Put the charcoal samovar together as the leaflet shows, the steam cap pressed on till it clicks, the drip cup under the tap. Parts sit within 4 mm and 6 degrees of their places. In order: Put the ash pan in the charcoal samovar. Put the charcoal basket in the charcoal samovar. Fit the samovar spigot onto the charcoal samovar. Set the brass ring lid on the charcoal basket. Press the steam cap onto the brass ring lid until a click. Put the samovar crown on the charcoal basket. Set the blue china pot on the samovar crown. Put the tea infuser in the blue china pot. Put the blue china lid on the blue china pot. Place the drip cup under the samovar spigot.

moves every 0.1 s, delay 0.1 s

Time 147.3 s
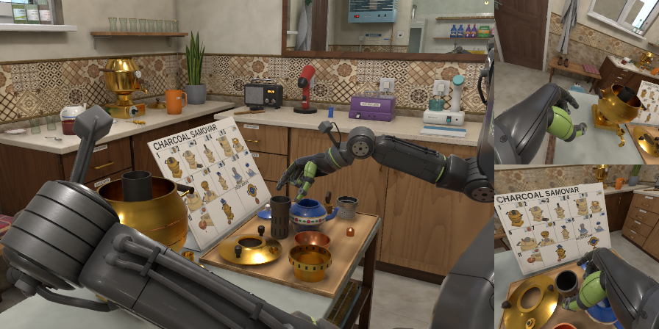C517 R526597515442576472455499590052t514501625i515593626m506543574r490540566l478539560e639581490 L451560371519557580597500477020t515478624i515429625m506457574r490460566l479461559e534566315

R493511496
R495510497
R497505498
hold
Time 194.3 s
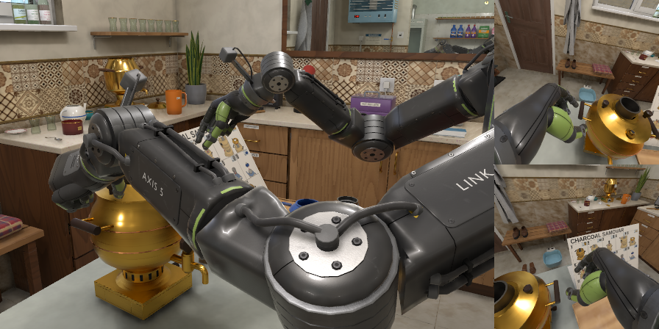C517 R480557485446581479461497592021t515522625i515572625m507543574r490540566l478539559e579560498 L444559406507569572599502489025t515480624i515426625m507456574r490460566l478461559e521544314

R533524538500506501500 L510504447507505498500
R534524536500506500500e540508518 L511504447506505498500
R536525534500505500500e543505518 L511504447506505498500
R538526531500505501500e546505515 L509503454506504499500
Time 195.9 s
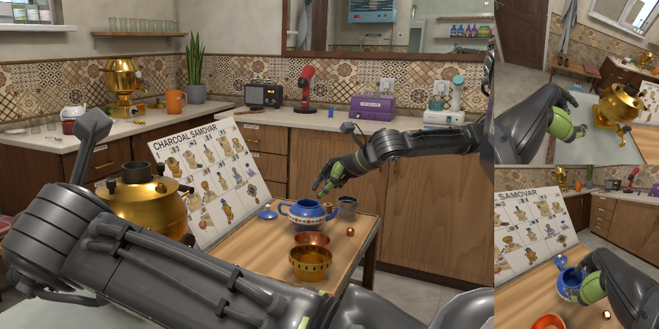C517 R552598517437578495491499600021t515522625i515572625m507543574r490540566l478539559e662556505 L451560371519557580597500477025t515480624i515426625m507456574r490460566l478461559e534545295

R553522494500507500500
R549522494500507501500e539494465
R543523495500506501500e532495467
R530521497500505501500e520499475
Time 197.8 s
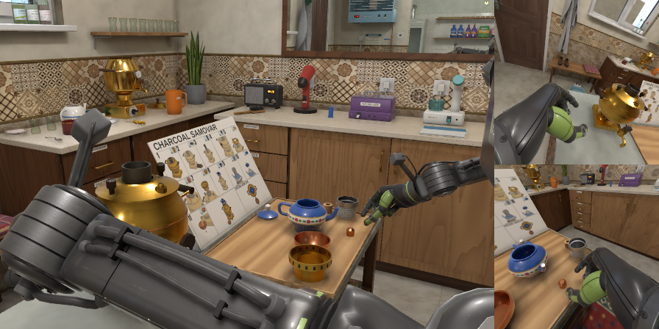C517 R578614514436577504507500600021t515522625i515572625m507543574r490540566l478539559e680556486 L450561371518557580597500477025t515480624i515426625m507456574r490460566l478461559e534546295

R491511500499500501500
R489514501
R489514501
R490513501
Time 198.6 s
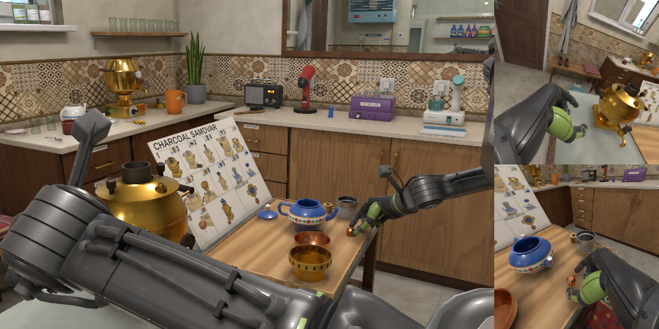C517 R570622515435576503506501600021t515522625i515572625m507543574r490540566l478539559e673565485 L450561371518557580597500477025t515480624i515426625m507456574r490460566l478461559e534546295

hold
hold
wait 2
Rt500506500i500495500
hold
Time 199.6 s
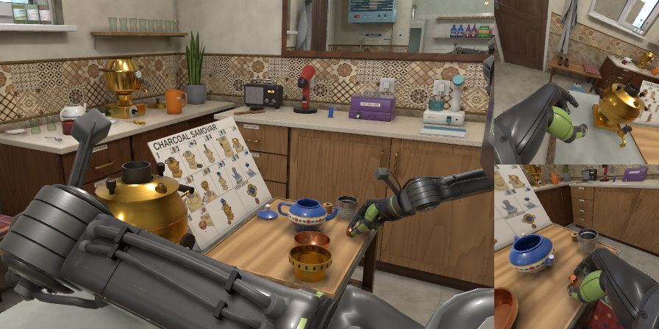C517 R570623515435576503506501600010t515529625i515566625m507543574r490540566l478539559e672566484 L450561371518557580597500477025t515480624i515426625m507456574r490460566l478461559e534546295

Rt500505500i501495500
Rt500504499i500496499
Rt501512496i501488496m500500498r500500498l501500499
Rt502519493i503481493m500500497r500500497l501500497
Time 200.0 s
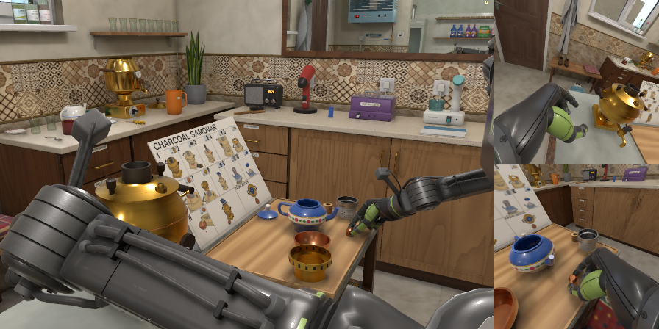C517 R570623515435576503506501600007t515531625i515563625m507543574r490540565l479539559e672566484 L450561371518557580597500477025t515480624i515426625m507456574r490460566l478461559e534546295

Rt502521492i504480492m500500497
Rt502521492i504479492m500500497r500500497l501500497
Rm500500497r500500497
Rt502520493m500500497l500501498
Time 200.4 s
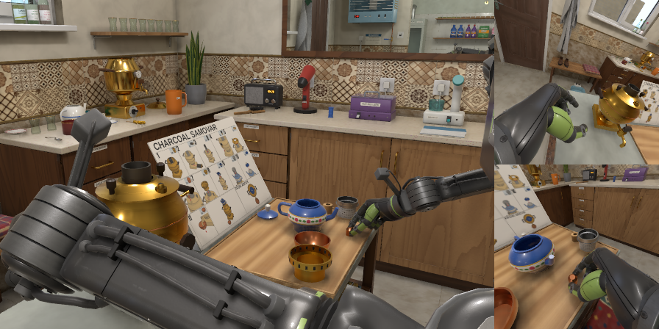C517 R570623515435576503506501600005t515533624i517562625m507543570r490540561l479539555e672566484 L450561371518557580597500477025t515480624i515426625m507456574r490460566l478461559e534546295

Rm500500497r500500497l500500498
R500497500e500496505
R499489499m500500497r500501497l500501498e501493507
R492482490e498498506
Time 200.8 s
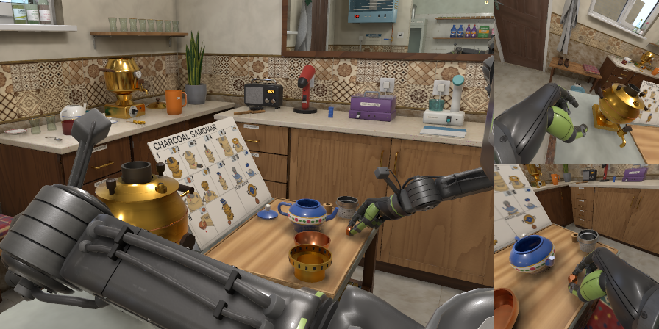C517 R569621514435576503506501600005t515533624i517562625m507543566r491540558l479540553e672565486 L450561371518557580597500477025t515480624i515426625m507456574r490460566l478461559e534546295

R481478476m500500497e489511501
R471476465m500501498r499501499l500501499e479522495
R468475461e472528491
R467476461e466531488
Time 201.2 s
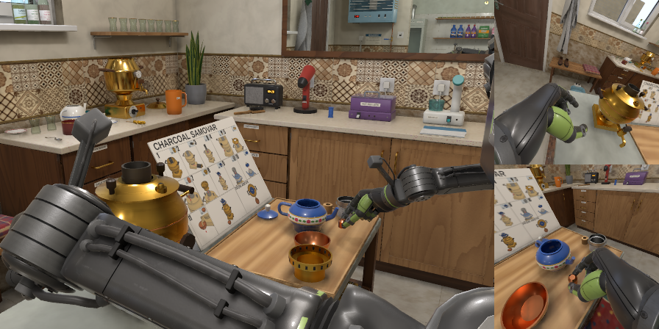C517 R561611504435576504507501600006t515533624i517562625m507544564r490541557l478541552e668570485 L451560371518557580597500477025t515480624i515426625m507456574r490460566l478461559e534546295

R467477461t503521493m500501499r500501499l500501499e460533484
R468476461e455532481
R468476461e451529478
R468477462e447525476
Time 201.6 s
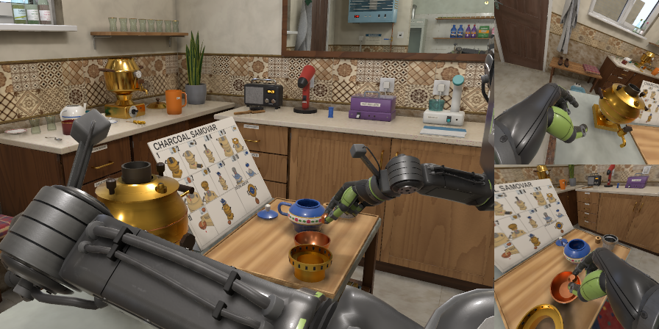C517 R545599485435576504507501600006t516533624i517562625m507545563r490542556l478542551e646586475 L450561371519557580597500477025t515480624i515426625m507456574r490460566l478461559e534546295

R466477462e443521474
R465477465e441515474
R463476467e439509474
R460477471e438503476
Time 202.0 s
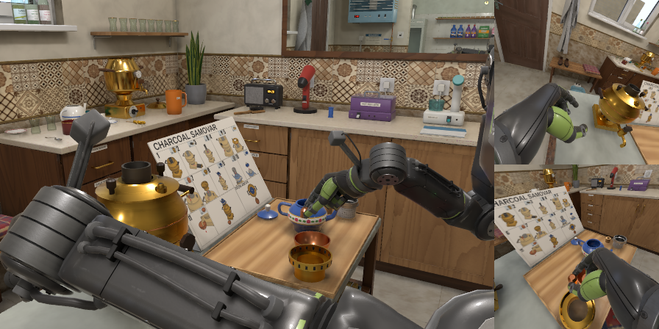C517 R532590471435576504507500600006t516533624i517562625m507545562r490542556l478542551e628592467 L450561370518557580597500477025t515480624i515426625m507456574r490460566l478461559e534546295

R457478474e439497478
R455479477e441491479
R454479480e443486483
R454479482499500500500e442479496
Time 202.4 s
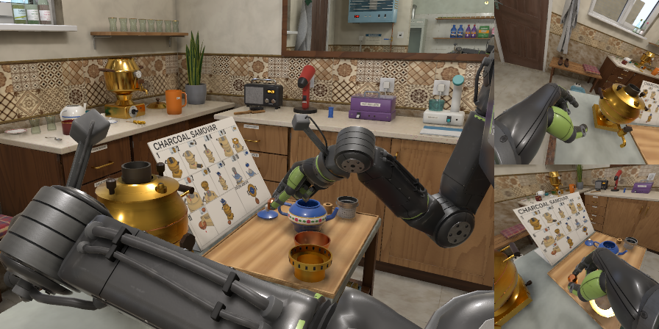C517 R510579459435576504507500600006t516533624i517562625m507545562r490542556l478542551e596590455 L450561370518557580597500477025t515480624i515426625m507456574r490460566l478461559e534546295

R454479482t504521492r500501500e442472507
R454479482e444466511
R454478482e447461509
R453478482499500501500e450457505
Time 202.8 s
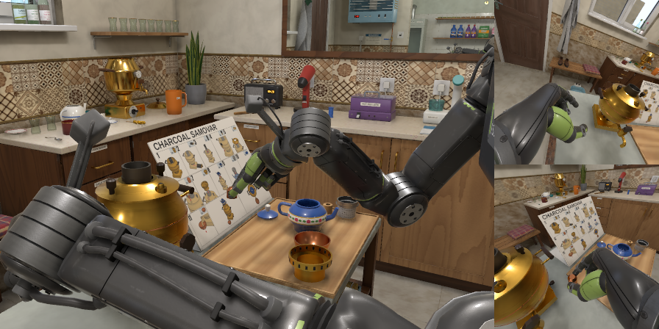C517 R492571451436576504507500600006t517533624i517562625m507545562r490543556l478542551e578581458 L450561371518557580597500477025t515480624i515426625m507456574r490460566l478461559e534546295

R453478482e454453500
R455479483e459451497
R457479483e463449493
R464483486e471454492
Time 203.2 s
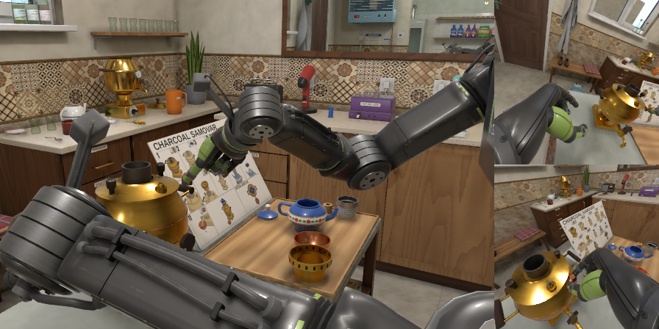C517 R471561443435576504507500600006t518533624i517562625m507545562r490543556l478542551e558561458 L450561370518557580597500477025t515480624i515426625m507456574r490460566l478461559e534545295

R476488490e481465493
R488493495e489478495
R496498498
hold
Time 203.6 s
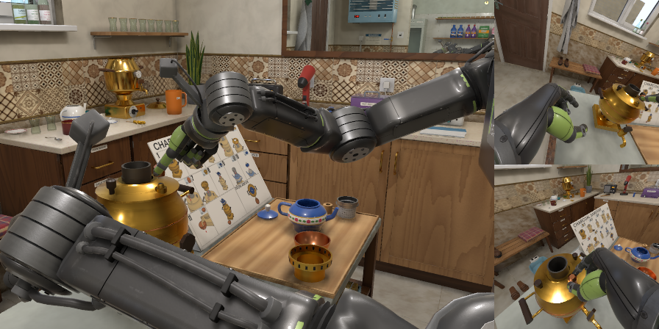C517 R462557439435576504506500600006t518533624i517562625m507545562r490543556l478542551e549546455 L450561370518557580597500477025t515480624i515426625m507456574r490460566l478461559e534545295

R502501501
Rt501520493
hold
hold
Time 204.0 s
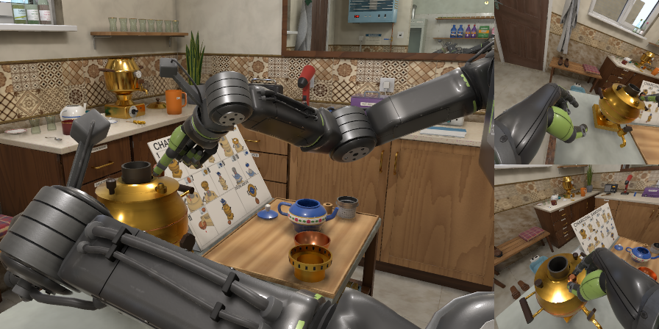C517 R462557439435576503506501600006t518533624i517562625m507545562r490543556l478542551e550546455 L450561370519557580597500477025t515480624i515426625m507456574r490460566l478461559e534546295

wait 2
R502499501
hold
R502500501
hold
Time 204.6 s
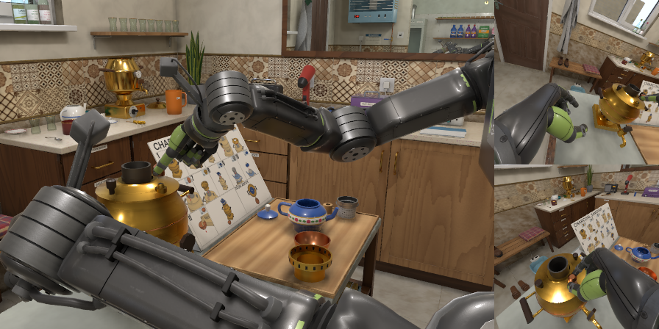C517 R462556439435576503506501600006t517533624i517562625m507545562r490543556l478542551e550546456 L450561370519557580597500477025t515480624i515426625m507456574r490460566l478461559e534546295

hold
R502505500502500498500t502525490i503474489
R503510500503500497500t502527489i503473488e497495498
R503512500502500498500e498496501
R502510502i503473488e498496502
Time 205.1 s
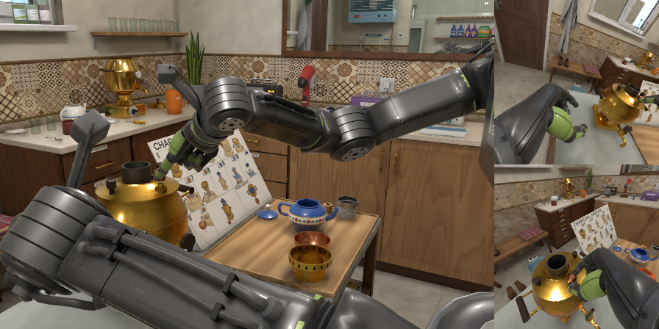C517 R462560439437578506506498600006t517533624i519562625m507545562r490543556l478542551e549546456 L450561370519557580597500477025t515480624i515426625m507456574r490460566l478461559e534546295

R502509501e499497502
R501509501e499497501
R501510501e499498500
R502510501e499498501
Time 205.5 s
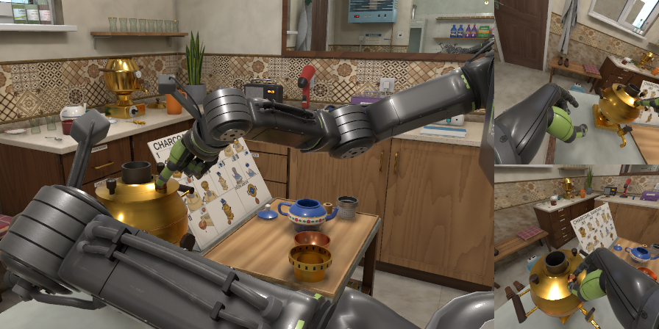C517 R462562439437578506506497600006t518533624i515562625m507545562r490543556l478542551e549546457 L450561371518557580597500477025t515480624i515426625m507456574r490460566l478461559e534545295

R502510501
hold
hold
R501504501499501498500t499525490i505475490
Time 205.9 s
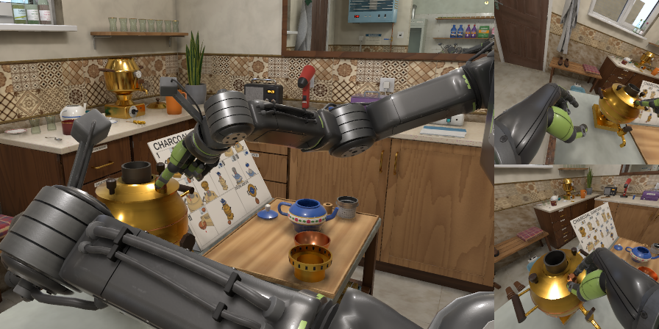C517 R462563439437577506506497600005t520533624i515561625m507545562r490543556l478542551e549545458 L450561370518557580597500477025t515480624i515426625m507456574r490460566l478461559e534546295

R501500501499501497500t498524491i504476491e497491499
R500496501t497523491i504477491e495486501
R501494501t498522492i504477491e496488501
R502494501t498518494i503480493
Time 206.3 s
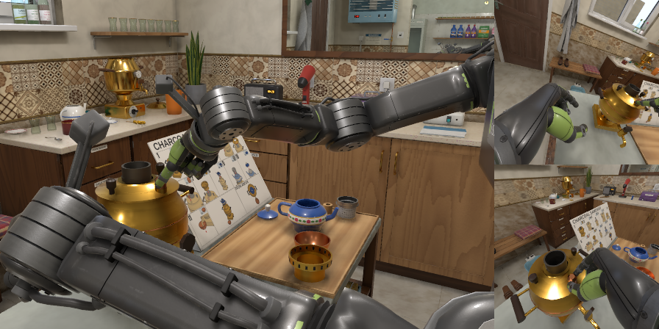C517 R462563439439579506507498600006t518533624i515562625m507545562r490543556l478542551e548542458 L450561371519557580597500477025t515480624i515426625m507456574r490460566l478461559e534546295

Rt499520493i504479492
hold
Rt499521492i504478491
hold
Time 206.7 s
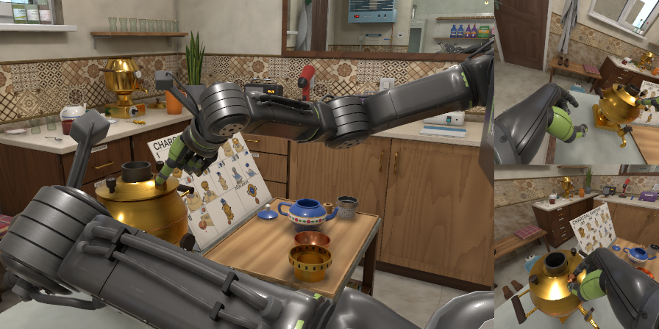C517 R462561439439579506507498600006t517533624i516562626m507545562r490543556l478542551e548541458 L450561371518557580597500477025t515480624i515426625m507456574r490460566l478461559e534545295

hold
R501501500
R501503501e498495500
R501505501e498494501
R500504502e498494501
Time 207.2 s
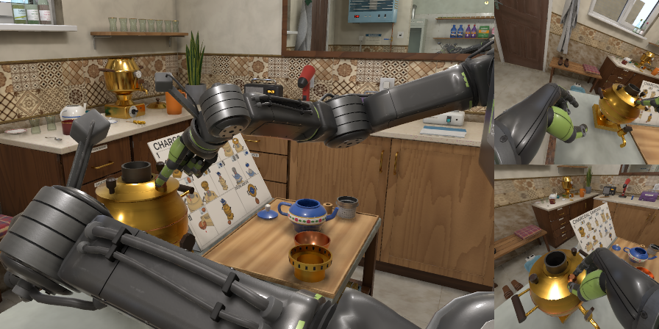C517 R462562439439579506507498600006t517533624i515562625m507545562r490543556l478542551e548541459 L450561370518557580597500477025t515480624i515426625m507456574r490460566l478461559e534545295

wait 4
Rt498517494i503481493
Rt499507498i501492498
Rt500499500i500501500
Rt500498500i500503500
